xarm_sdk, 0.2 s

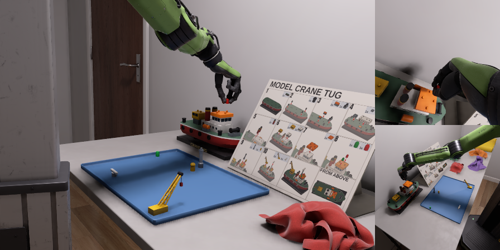R 500 -635 180, -2 -2 -100, 14 -99 2, 3, tips 14 38 124, 24 53 125, 6 57 125, -11 43 56. Base. Camera -816 -159 397, 95 -24 -22, -24 -97 2
arm.set_servo_cartesian([499.9, -634.6, 180.0, 178.9, 1.3, 7.7])
arm.set_gripper_position(23)
arm.move_thumb(14.1, 37.6, 123.6)
arm.move_index(23.6, 53.4, 124.9)
arm.move_middle(5.7, 57.0, 125.2)
arm.move_ring(-10.8, 42.8, 56.0)
base.move(0.0, 0.0, 0.0)

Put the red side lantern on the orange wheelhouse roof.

arm.set_servo_cartesian([500.0, -636.2, 159.7, 179.5, 0.4, 7.7])
arm.set_gripper_position(0)
arm.move_thumb(14.3, 50.8, 118.9)
arm.move_index(22.4, 47.5, 122.9)
arm.move_middle(5.7, 49.8, 121.8)
arm.move_ring(-10.8, 42.8, 56.3)
